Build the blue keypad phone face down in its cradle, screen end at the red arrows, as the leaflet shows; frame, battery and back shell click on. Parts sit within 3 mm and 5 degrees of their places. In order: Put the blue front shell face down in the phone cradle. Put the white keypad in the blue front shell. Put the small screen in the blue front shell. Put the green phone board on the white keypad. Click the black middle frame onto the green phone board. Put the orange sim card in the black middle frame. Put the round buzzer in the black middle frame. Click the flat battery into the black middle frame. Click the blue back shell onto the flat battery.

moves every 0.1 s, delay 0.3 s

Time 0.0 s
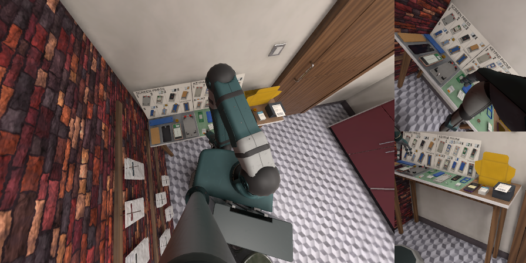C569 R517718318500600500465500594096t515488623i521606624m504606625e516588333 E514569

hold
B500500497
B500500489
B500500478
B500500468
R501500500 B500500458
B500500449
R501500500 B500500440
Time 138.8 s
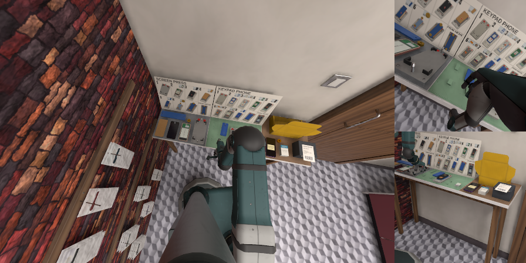C569 R530734310482598513530493595037t515511612i515582613m507544574e537597281 E585569

B563500501
B566500501
B569500501
B570500501
R500500500 B569500501
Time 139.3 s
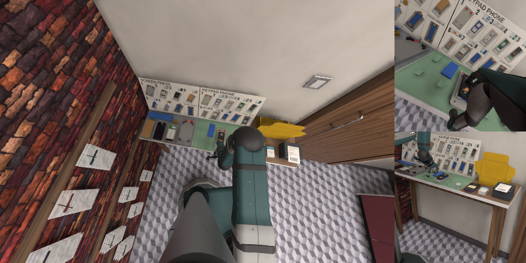C569 R530734310482598513530493595037t515511612i515582613m507544574e538597281 E585569

B567500501
B564500501
B560500500
B555500500
B549500500
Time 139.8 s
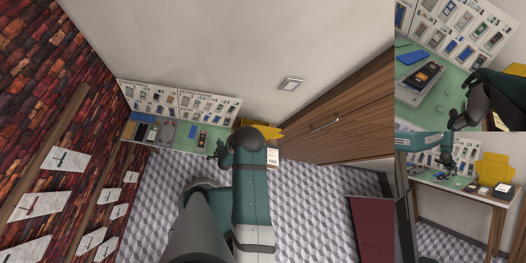C569 R529734310482598513530493595037t515511612i515582613m507544574e537597281 E585569

B541500501
B532500501
B523500500
B514500500
hold
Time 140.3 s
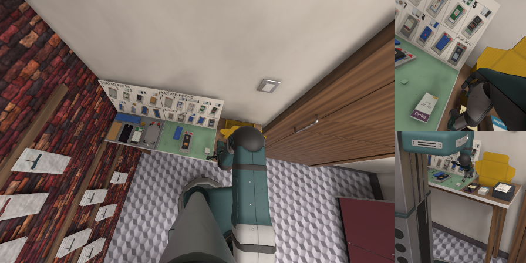C569 R529734310482598513530493595037t515511612i515582613m507544574e535597280 E585569

hold
hold
hold
R501500500500500500500
hold
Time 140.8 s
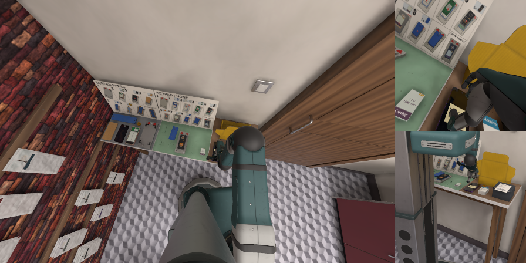C569 R530734310482598513530493595037t515511612i515582613m507544574e534597280 E585569

hold
R478501495498496501500
R457503491497492502500
R449504490496490502500
R452506490496491502500
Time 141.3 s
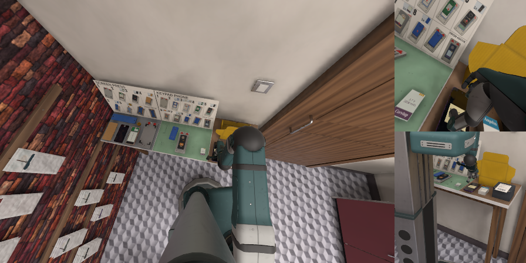C569 R529734310482598512530494595037t515511612i515582613m507544574e531597280 E585569

R470510494498494502500
R488514497
R497510499
hold
hold
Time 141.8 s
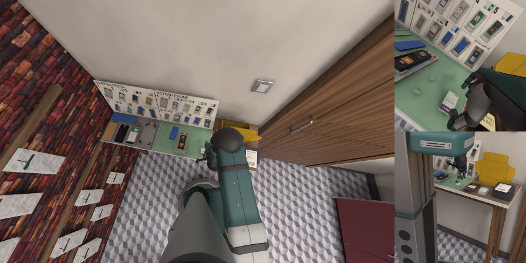C569 R508738306478597504516500599037t515511612i515582613m507544574e518600280 E585569

hold
hold
R497504499500499500500
R495507498
R496508499499499500500
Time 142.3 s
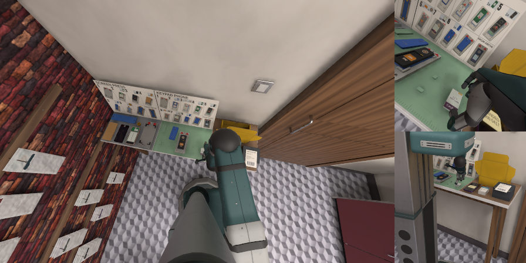C569 R507739305477597504516500599037t515511612i515582613m507544574e517601280 E585569

R498507500
R499506500
R500505499
hold
hold
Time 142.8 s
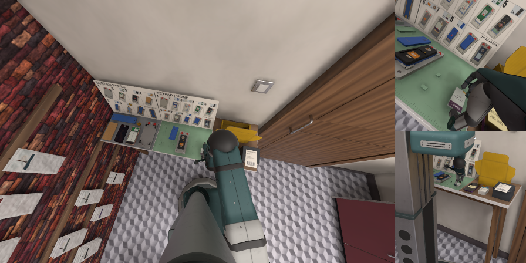C569 R506743305477597503515501599037t515511612i515582613m507544574e516605280 E585569

hold
Rt501505494i501495494
R500500500
Rt501504495i501496495
Rt501504498i500496499
Rt500501500i500499500
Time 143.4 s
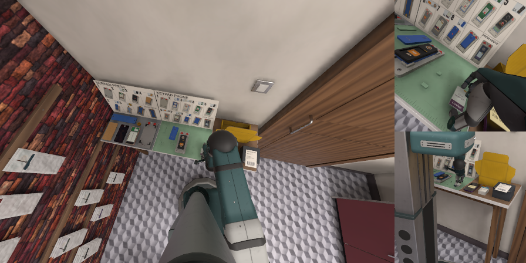C569 R506744305477597503515501599032t515514609i516579610m507544574e516605280 E585569

R500500500t499503500i500496499m500500498
Rt499504499i501495498m500500497
Ri501494498m500500497
Rt500505499m500500497
Rm500500497
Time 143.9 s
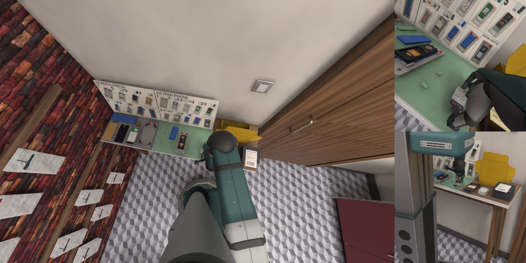C569 R506744305477597503515501599030t516516607i516578608m507544573e516605280 E585569

Rm500500497
hold
Rm500500497
R500498500
R500494500
R500487501m500500497
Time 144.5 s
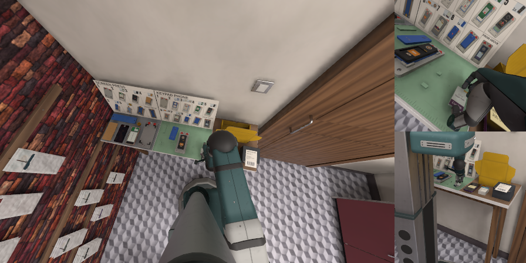C569 R506744305477597503515501599030t516517607i516578608m507544568e516605280 E585569

R499480502501501501500
R496479510503503503500
R492485521507506507500m500501499
R491492522507506507500
R495497512504503504500
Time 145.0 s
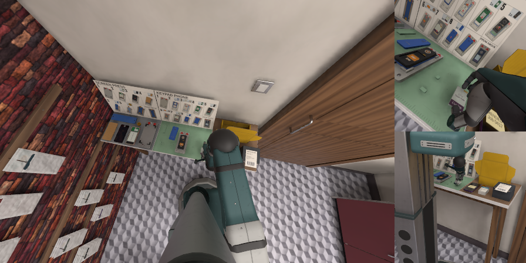C569 R505738306476597504516499599030t516516607i516578608m507544563e516599280 E585569

hold
hold
B499500500
B491500500
B476500500
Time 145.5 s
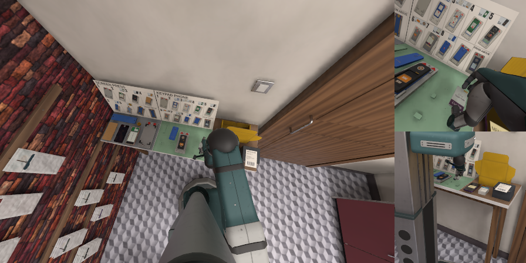C569 R502734313469594513522494597030t516516607i516578608m507545563e515600280 E585569

B461500500
B451500500
B448500500
B452500499
B462500499
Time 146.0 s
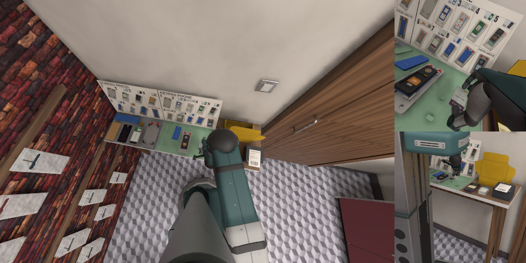C569 R502734313469594513522494597030t516516607i516578608m507545563e512600280 E585569

B476500500
hold
R502499500
hold
hold
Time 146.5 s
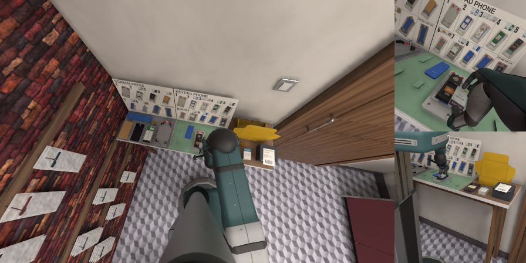C569 R503734313470594513522493597030t516516607i516578608m507545563e517600280 E585569

hold
hold
hold
hold
hold
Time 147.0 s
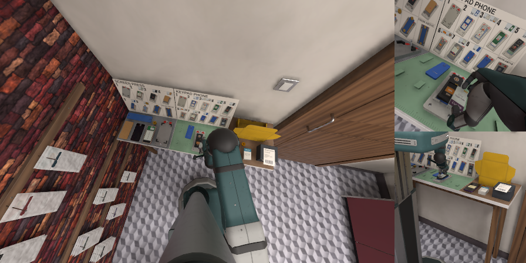C569 R503734313469594513522494597030t516516607i516578608m507545563e516599280 E585569

R488501515501499501500
R479502528502498502500
R483505523501498501500
R492508510
R498506502
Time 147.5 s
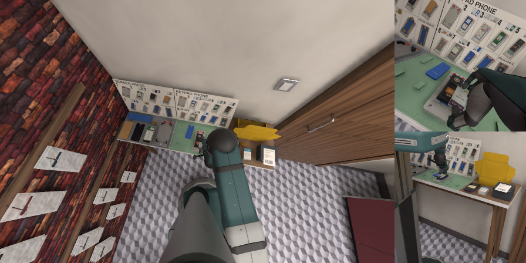C569 R499735318468594514521493598030t516516607i516578608m507545563e513601280 E585569

R500502500
hold
hold
hold
R501502500
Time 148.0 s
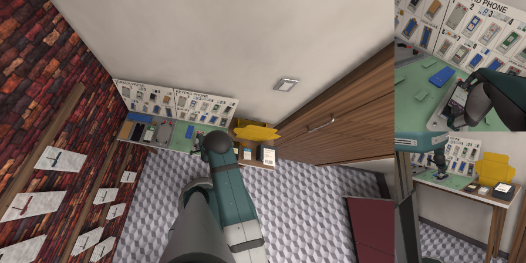C569 R496737322467594514520493598030t516516607i516578608m507545563e512603280 E585569

R502505500
R502505500
R501504499
hold
R501501498
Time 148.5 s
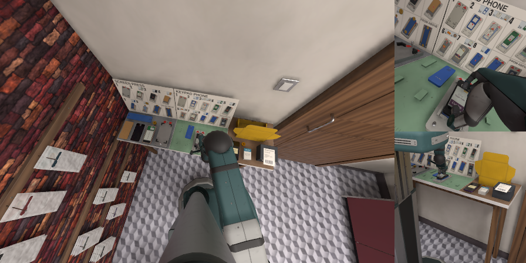C569 R496739322468594514520492598030t516516607i516578608m507545563e512605280 E585569

hold
R501500498
R501501498
hold
hold
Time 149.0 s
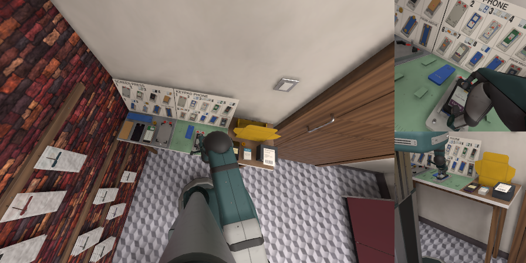C569 R497740321468594514520492598030t516516607i516578608m507545563e512606280 E585569

hold
hold
Rt499502499i500497499
Rt500499500i500499500
Rt500498501i500502504
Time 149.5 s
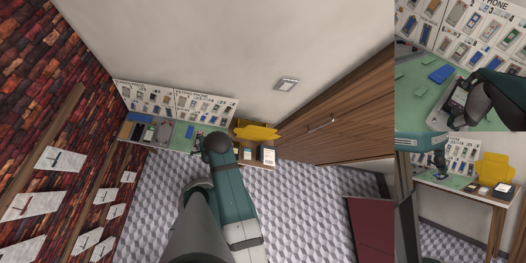C569 R497740321468594514520492598030t516517607i516578608m507545563e513606280 E585569

Rt499495503i500503506
Ri499504505
Rt499496503i500501502
Rt499496503
Rt499495503
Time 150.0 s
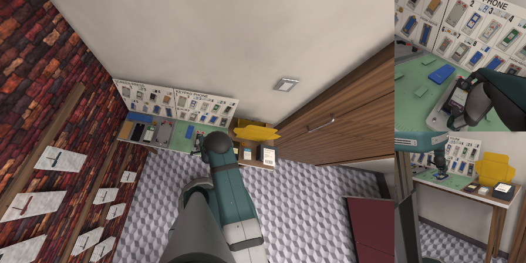C569 R497740321468594514520492598033t515515609i516582613m507545563e512606280 E585569

R500501499
R501499499t500494502
R501497499t500494502
R501495499t500495501
R500495500t500497502m500500502
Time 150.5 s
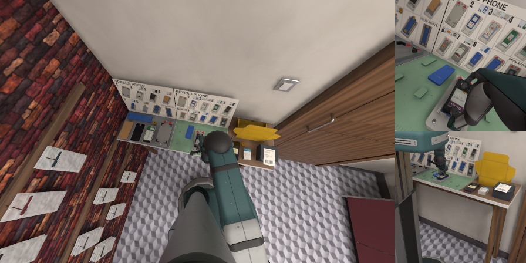C569 R497739321468594514520493598035t515513611i516582613m507545563e512605280 E585569

Rt500501500i499500500m500499506
Rt500503500m500498507
Rt500503499m500499507
Rm500500505
Rm500500504
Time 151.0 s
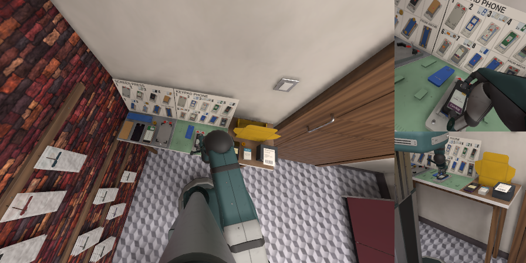C569 R497737321468594514520492598038t515510613i515582613m507544568e513603280 E585569

hold
hold
Rt502511494i502489494
Rt501504500i501497500
Rt500511498i501490498m500501498
Rt500504497i500499497m500501500
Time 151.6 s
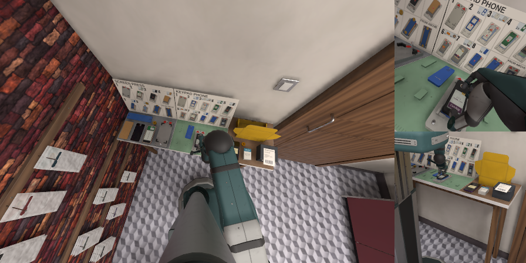C569 R497737321468594514520492598035t515512612i515581613m507543574e513603280 E585569

Rt500501500i500500499
Rt502512493i503488492m500500498
Rt501501498i501497499m500500501
Rt500505496i501492496m499500500
Rt500495501i499505502m499500502
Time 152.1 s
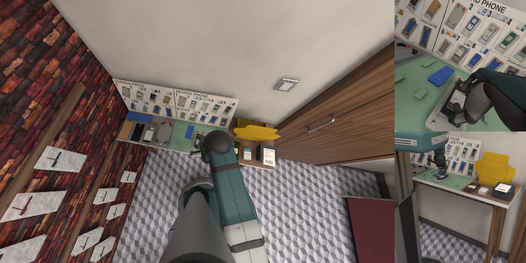C569 R497737321468594514520492598022t516521609i516573609m507544573e513603280 E585569

Rt500497501m500500501
R501501500497500500500
R501504500493500499500
R501505500493500499500
R501505500496500499500
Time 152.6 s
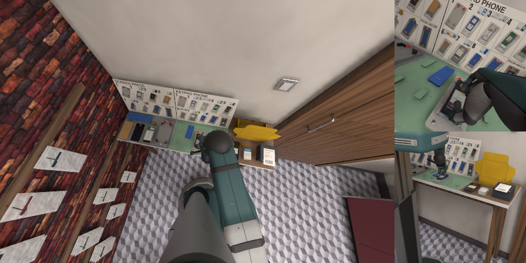C569 R497737321468594513520493598018t517524606i517569607m506544574e513603280 E585569

R501504499
hold
hold
R500500500
hold
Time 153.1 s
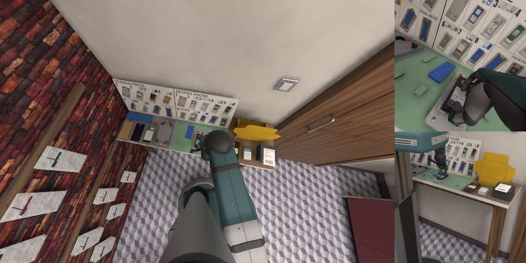C569 R497740321469595506520500598019t517523606i517570607m506544574e513603280 E585569

R500502500
R500504500
R500504500
R500505500
R500506500
Ri499501501
R500506499
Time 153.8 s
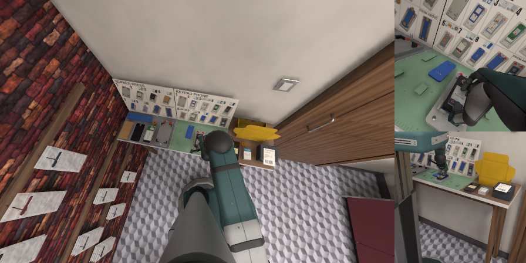C569 R497741321469595506520500598019t517523606i517570607m506544574e513604280 E585569

R500507499i499501502
Rt499500501
Ri499501502
hold
Ri499502502
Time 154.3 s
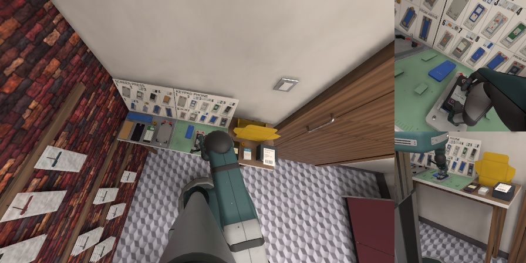C569 R497741322469595506520500598018t517524606i517570607m506544574e513605280 E585569

hold
R500496500t498494502i499507502
R500488500i498508502
R500480500t499496500i499505500
R500475498i500500499
R500479499t501501499i501498499
R500490500
hold
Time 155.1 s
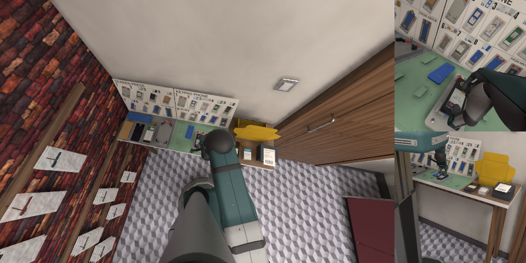C569 R497735321469595506520500598027t516518607i516577609m506544574e513597279 E585569

hold
hold
Rt500499501i499502501m500500501
Rt500490509i499513505m499503511
Rt500474514i501534506m498527535
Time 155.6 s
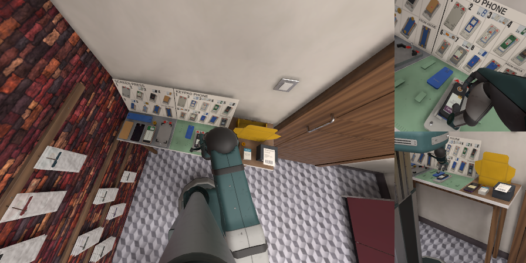C569 R498731321469595506520500598025t517519606i517575608m506544574e513594279 E585569

R500500500t500459507i503545500m497564538
Rt497456491i505539493m499578520
Rt497470487i504522492m500557500
Rt499485491m501527494
Rt502492494m500511495
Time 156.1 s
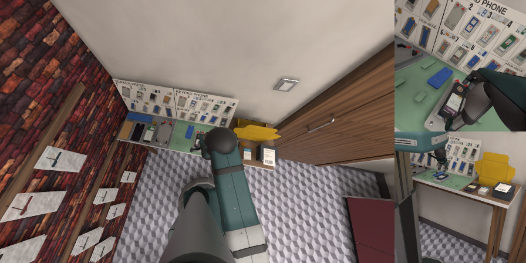C569 R497731321469595506520500598096t517486620i518616613m504585616e513594279 E585569

Rt501497496
R510497503501499498500t500506506i500488510m500489509
R527493508504497493500t500513510m500489510
R539491511506496489500t500512509i500487510m500488509
R543490511507496488500t500510505i501494504
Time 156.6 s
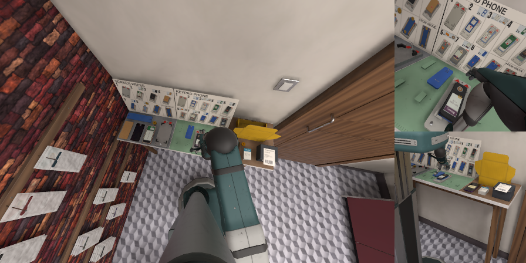C569 R498731321470595506520500598096t515464607i521629607m504629609e514594279 E585569

R544489512508496488500i501495503m500496502
R544489512508497488500i500499500m500499500
R544490512508499489500t501500500i500493503m500496501
R545491511508500489500t500493497i500499501m500499501
R545491511508500489500t500499500
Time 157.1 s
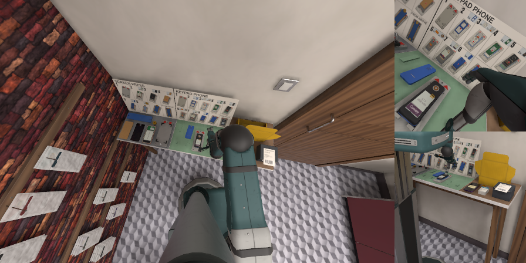C569 R519726327488598517512485598096t515479618i521614619m504615620e528591279 E585569

R544491511508501489500t500512504i500495502m500497501
R535493509506501491500t500503501i500501499m500501500
R518496504t500507502i500495502m500497501
Rt500495499i500504499m500502500
Rt500497499i500503499
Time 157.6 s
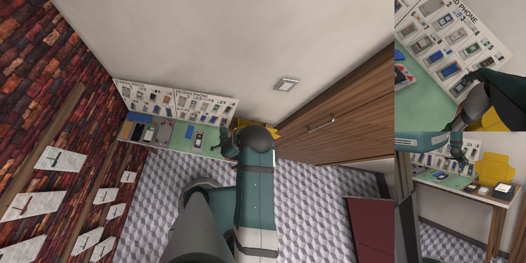C569 R543720334507595530507469595096t515483620i521610621m504612621e540592279 E585569

hold
B498500500
B491500500
B482500499
B472500499
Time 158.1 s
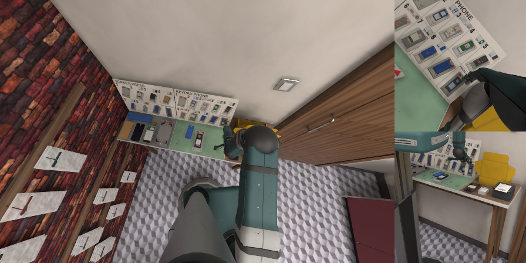C569 R545720335510594531506468594096t515480619i521613620m504614621e540592279 E585569

B463500499
B455500499
B448500498
B442500498
B436500498
